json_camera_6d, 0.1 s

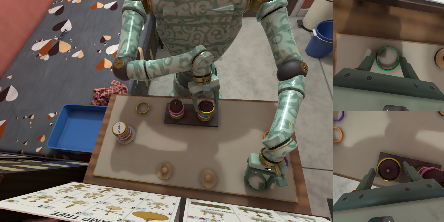R 169 -25 753, 24 76 60, -95 32 -3, 78. L 345 263 674, 0 79 61, -96 -17 22, 68. Base. Camera 785, -12 -46 -88
{"right": {"position": [0.169, -0.025, 0.753], "rotation": [0.217, 0.558, -0.801, -0.946, 0.324, -0.030], "gripper": 0.078}, "left": {"position": [0.345, 0.263, 0.674], "rotation": [-0.280, 0.590, -0.757, -0.960, -0.170, 0.222], "gripper": 0.068}, "base": [0.000, 0.000, 0.000]}

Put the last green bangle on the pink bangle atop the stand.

{"right": {"position": [0.151, -0.038, 0.735], "rotation": [0.214, 0.569, -0.794, -0.949, 0.315, -0.030], "gripper": 0.078}, "left": {"position": [0.329, 0.242, 0.664], "rotation": [-0.295, 0.588, -0.753, -0.955, -0.185, 0.230], "gripper": 0.062}, "base": [0.000, 0.000, 0.000]}
